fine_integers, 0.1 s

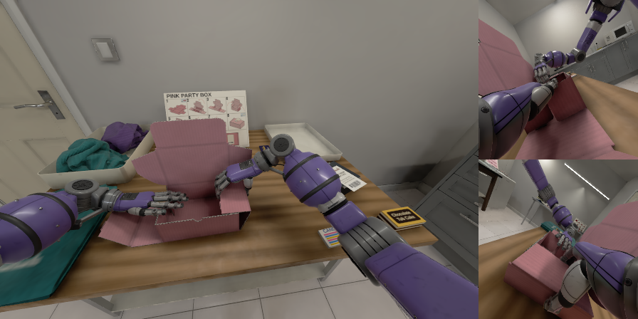R 542 -33 65, 0 30 -95, -4 95 30, 63, tips 15 6 125, 20 88 125, 5 79 124, -13 89 122. L 512 191 12, -14 -49 -86, -10 87 -48, 27, tips 51 -105 74, 27 -140 101, 5 -153 102, -18 -143 99. Base. Camera 188 -13 463, 80 -11 -58, -13 -99 0
54234,-3309,6521,-650,31022,4824,6290,1524,565,12501,2030,8769,12537,546,7941,12437,-1282,8923,12181,51235,19089,1174,989,-28824,7525,2668,5090,-10528,7380,2652,-14047,10075,471,-15345,10200,-1762,-14309,9881,0,0,0

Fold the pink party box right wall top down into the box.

54548,-3361,4290,-514,31181,3731,4536,1724,4665,12001,2030,6469,12437,469,7200,12332,-1236,8179,12167,51007,19214,-273,1081,-28718,7067,2850,5134,-10365,7642,2722,-14304,9712,443,-15333,10226,-1862,-13809,10481,0,5,-2
